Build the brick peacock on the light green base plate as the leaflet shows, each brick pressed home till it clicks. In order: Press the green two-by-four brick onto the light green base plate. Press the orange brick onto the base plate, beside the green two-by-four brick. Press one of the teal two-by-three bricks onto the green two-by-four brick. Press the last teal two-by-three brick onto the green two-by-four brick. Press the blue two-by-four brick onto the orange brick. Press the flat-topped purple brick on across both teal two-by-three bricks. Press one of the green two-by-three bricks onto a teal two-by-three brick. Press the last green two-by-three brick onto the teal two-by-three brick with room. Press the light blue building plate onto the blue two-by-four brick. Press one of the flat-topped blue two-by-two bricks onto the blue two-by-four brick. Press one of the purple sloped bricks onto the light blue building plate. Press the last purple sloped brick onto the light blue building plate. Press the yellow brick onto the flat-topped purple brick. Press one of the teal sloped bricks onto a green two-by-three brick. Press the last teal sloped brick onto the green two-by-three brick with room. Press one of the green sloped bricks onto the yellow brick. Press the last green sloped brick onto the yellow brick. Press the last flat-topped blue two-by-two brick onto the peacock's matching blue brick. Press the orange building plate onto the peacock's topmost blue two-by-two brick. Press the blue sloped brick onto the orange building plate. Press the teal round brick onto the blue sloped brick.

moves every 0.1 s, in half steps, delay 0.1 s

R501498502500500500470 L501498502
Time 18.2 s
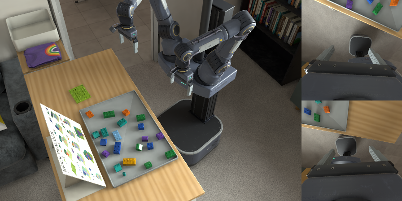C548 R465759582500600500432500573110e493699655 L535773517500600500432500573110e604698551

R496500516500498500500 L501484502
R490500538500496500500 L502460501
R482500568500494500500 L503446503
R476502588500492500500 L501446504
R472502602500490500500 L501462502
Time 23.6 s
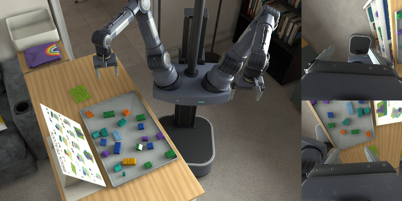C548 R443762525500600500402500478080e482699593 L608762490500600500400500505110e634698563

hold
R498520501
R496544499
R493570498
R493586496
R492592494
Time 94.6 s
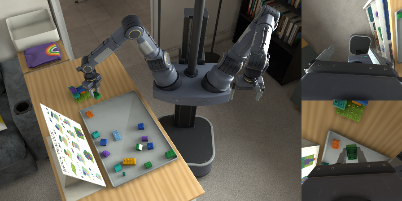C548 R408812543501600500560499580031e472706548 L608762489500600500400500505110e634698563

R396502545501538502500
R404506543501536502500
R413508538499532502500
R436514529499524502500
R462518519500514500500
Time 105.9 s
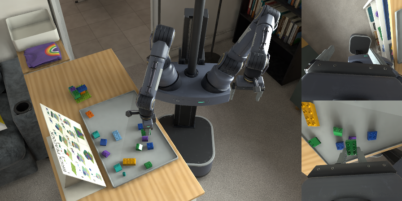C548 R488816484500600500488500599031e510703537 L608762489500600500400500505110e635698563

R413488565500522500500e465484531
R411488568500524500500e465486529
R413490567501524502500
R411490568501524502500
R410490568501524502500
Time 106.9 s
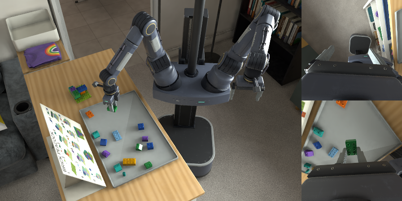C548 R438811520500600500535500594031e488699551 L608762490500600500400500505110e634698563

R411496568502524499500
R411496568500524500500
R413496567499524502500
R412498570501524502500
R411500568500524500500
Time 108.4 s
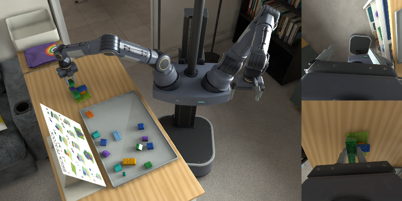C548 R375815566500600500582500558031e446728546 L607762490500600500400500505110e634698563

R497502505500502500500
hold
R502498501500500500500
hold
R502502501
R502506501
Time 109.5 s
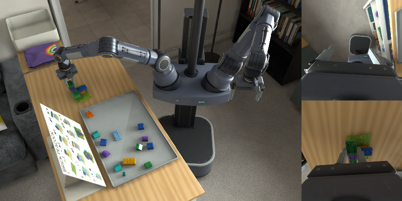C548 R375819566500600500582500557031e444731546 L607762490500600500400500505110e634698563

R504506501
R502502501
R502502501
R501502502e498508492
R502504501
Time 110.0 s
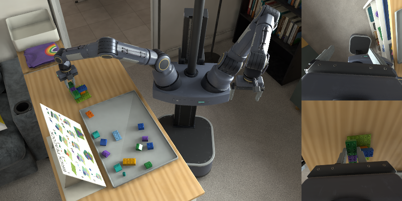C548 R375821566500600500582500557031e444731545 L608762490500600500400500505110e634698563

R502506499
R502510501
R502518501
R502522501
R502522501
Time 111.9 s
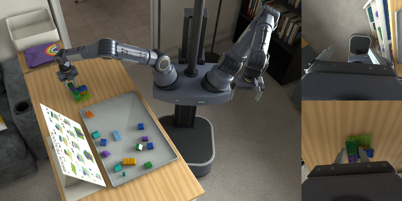C548 R375819565500600500581500559043e446729545 L607762490500600500400500505110e634698563

R547476453500476500500
R559486439500468500500
R568490432500464500500
R571494429500462500500
R570496427499462498500
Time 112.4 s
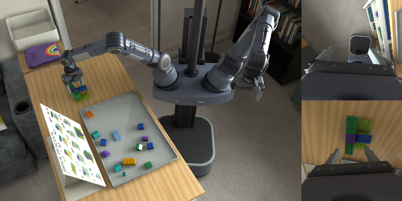C548 R391814549499600500560500580081e460717542 L608762489500600500400500505110e634698563

R567498430499464498500
R570500427500462500500
R569502430500462500500
R569504430499462498500
R568506428500462500500
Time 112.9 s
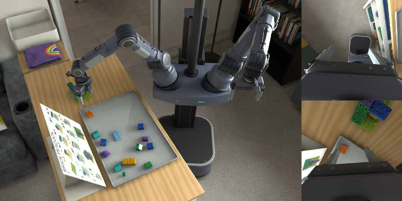C548 R408815531500600500532500595081e471709542 L608762490500600500400500505110e634698563

R569506430500462500500e536488487
R569508430500464500500
R569512430500464500500
R569514430499462498500
R570516427499462498500
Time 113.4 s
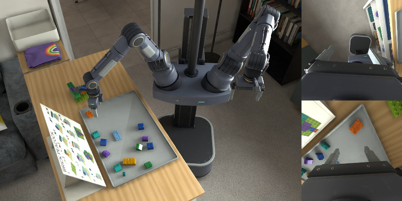C548 R429818510500600500493500600081e480707539 L608762490500600500400500505110e634698563

R567518430500464500500
R567518430498464501500
R567520430498464501500
R564520433500464500500
R551518447500472500500
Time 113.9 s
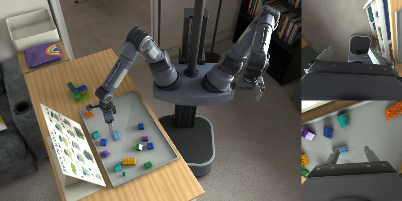C548 R445823493500600500463500593081e486710531 L608762490500600500400500505110e635698563

R535512465499480498500
R518504482
R505500496
R501500502498500501500
hold
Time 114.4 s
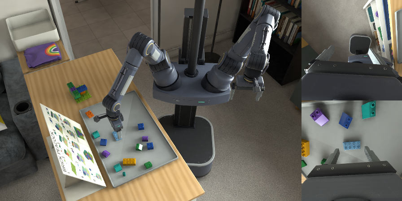C548 R451826486500600500452500588081e487711528 L608762490500600500400500505110e635698563

R501498502
hold
hold
R499498502
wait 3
R498520501
R498538501
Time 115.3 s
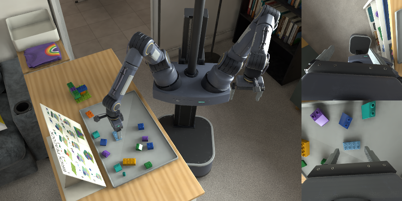C548 R451827486500600500452500588081e487712527 L608762490500600500400500505110e635698563

R501542502
R501532502
R501518502
hold
hold
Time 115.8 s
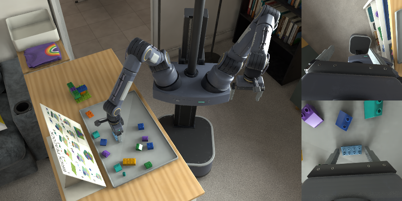C548 R451834486500600500452500588081e485716523 L608762490500600500400500505110e635698563

R501498502500500500460
R501498502500500500460
R501498502500500500460
hold
R501498502500500500460
R501498502500500500490
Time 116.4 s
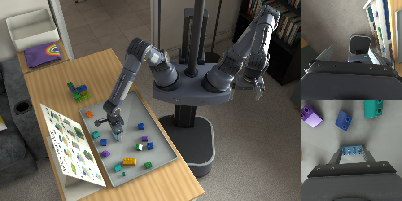C548 R451834486500600500452500588063e485716523 L608762490500600500400500505110e635698563

R501498502500500500490
R501500502500500500490
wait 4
R499476502
R495452506
R485446521500498500500
R471452542
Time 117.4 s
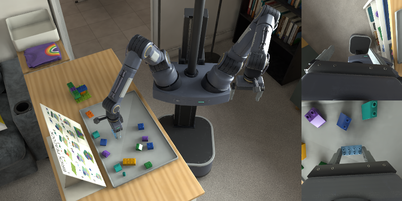C548 R449825489500600500451500587063e486712528 L608762490500600500400500505110e635698563

R452462562500498500500
R441470576500498500500
R435474584500496500500
R434474586
R434478586500496500500
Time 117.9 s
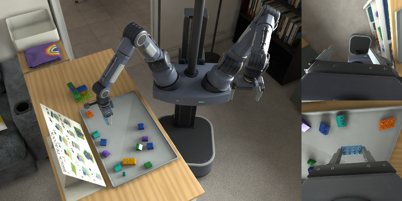C548 R434818507500600500449501586063e478706543 L608762490500600500400500505110e634698563

R434482586
R433484584501496502500e479498527
R433486584
R435488586500496500500
R434492586
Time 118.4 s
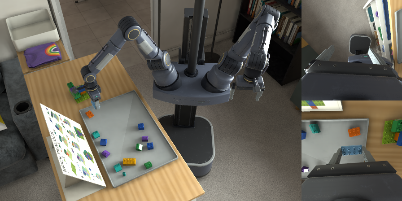C548 R414814531500600499446501584063e471705551 L608762489500600500400500505110e634698563

R432494589500498500500
R432496587501496502500
R432498587
R434502586501496502500
R437506583
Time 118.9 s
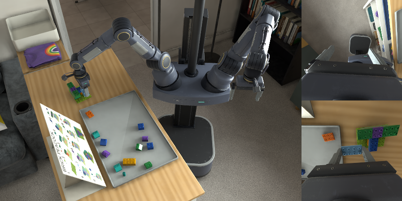C548 R397814552500600500444500583063e461711553 L608762489500600500400500505110e634698563

R441510576500498500500
R458514556500498500500
R475518536
R490510515
hold
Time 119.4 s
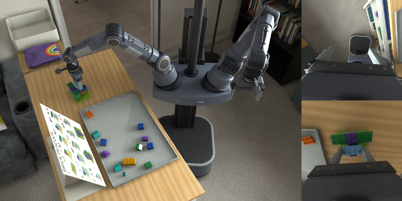C548 R386818564500600500443500582063e452718554 L607762490500600500400500505110e634698563

hold
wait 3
R502498501
R504498501
hold
hold
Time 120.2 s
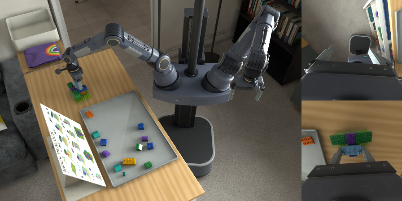C548 R387818564500600500443500582063e452717554 L608762490500600500400500505110e634698563

hold
R501502504
R501508504
R501512502
R502512501
R502512501
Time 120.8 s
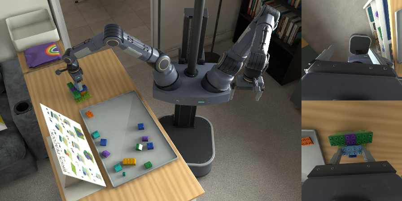C548 R386821564500600500443500582063e451719554 L607762490500600500400500505110e634698563

R500512500
R498508501
R501504502
R501504502
R502504501
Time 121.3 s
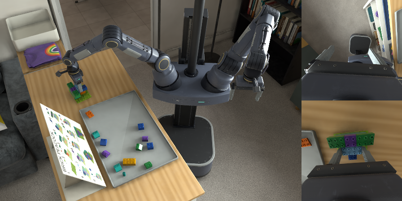C548 R386823564500600500443500582063e450720553 L608762490500600500400500505110e634698563

R502504501
R502504501
R502506501
R502510501
R503516503
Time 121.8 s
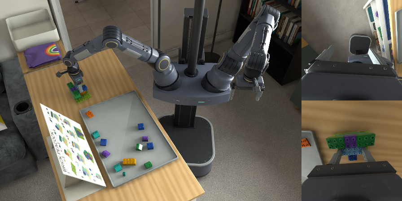C548 R386824564500600500443500582063e449720553 L608762490500600500400500505110e634698563

R503520503
R505516503501500498500
hold
hold
R502508501
R502502501500500500511
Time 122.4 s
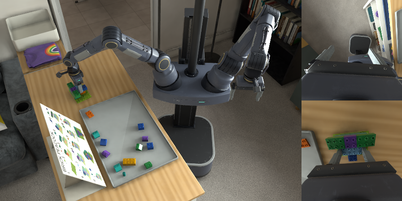C548 R386825564500600500443500582063e449721553 L608762490500600500400500505110e634698563

R502500501500500500500
hold
hold
hold
hold
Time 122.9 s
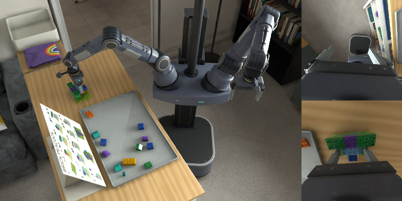C548 R386825564500600500443500582074e449721553 L608762490500600500400500505110e634698563

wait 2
R502474501500500500474
R508450498
R525450486500504500500
R545464474500506500500
R567478458500508500500
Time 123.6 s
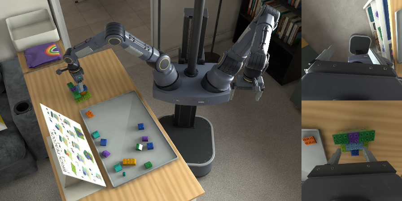C548 R391816561500600500444500583055e456714555 L608762490500600500400500505110e634698563

R584486446500510500500e561456503
R591494442500512500500
R593496439500512500500
R591496440499512498500
R591498440499512498500
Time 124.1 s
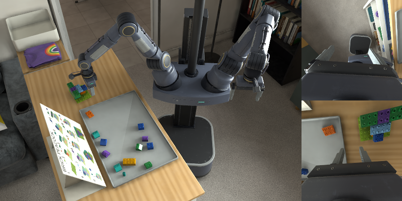C548 R417814544500600500455500589048e471703559 L608762490500600500400500505110e634698563

R593502439500512500500
R591504442500512500500
R591506440499512498500
R591508440499512498500
R593510439500512500500
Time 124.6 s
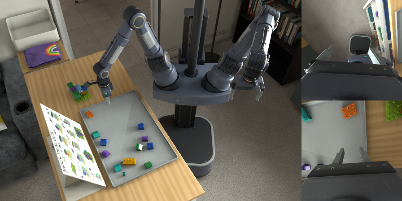C548 R441816527500600500464500593048e479699564 L608762490500600500400500505110e634698563

R589512443500512500500
R591514442499512498500
R593516439498512499500
R591518440500512500500
R587518441500512500500e547506440
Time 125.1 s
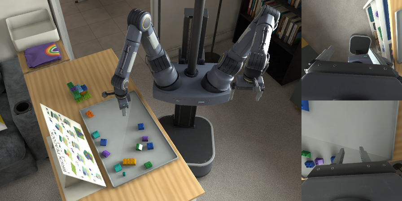C548 R466821511499600501475499597048e486699554 L608762489500600500400500505110e634698563

R588520443498512499500e552508441
R582520447498510499500e547510447
R565518458499508498500
R543512471499506498500
R523506487
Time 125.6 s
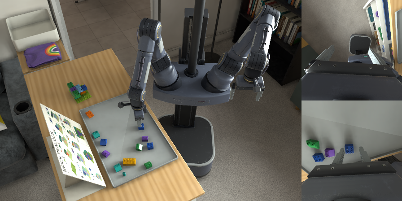C548 R483825500500600500482500598048e498702541 L608762489500600500400500505110e634698563

hold
R501498502
hold
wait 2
R499500502
R497500503
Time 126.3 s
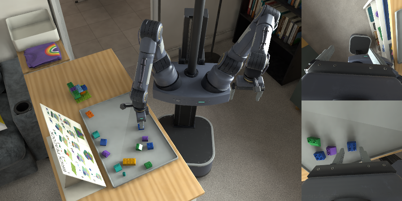C548 R484826500500600500482500598048e498702541 L608762490500600500400500505110e634698563

hold
hold
hold
R501514502
R501530502
